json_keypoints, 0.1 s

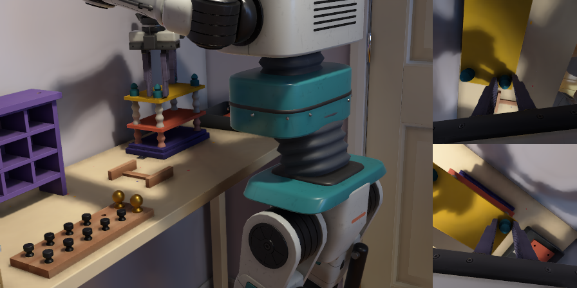R 603 -179 185, 0 0 -100, 60 -80 0, 34. L 490 -13 186, 0 0 -100, -88 -48 0, 34. Base. Camera -673 1049 510, 64 -71 -29, -75 -66 -4
{"right": {"points": [603.1, -179.0, 305.4, 586.6, -157.2, 185.4, 619.0, -200.3, 185.3]}, "left": {"points": [489.6, -12.5, 306.2, 466.6, -25.6, 186.1, 513.6, 0.4, 186.3]}, "base": [0.0, 0.0, 0.000]}

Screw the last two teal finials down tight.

{"right": {"points": [603.3, -178.9, 305.8, 578.7, -166.9, 185.9, 627.1, -190.6, 185.8]}, "left": {"points": [490.0, -12.4, 306.2, 475.1, -34.8, 186.2, 505.2, 9.6, 186.2]}, "base": [0.1, 0.0, 0.000]}
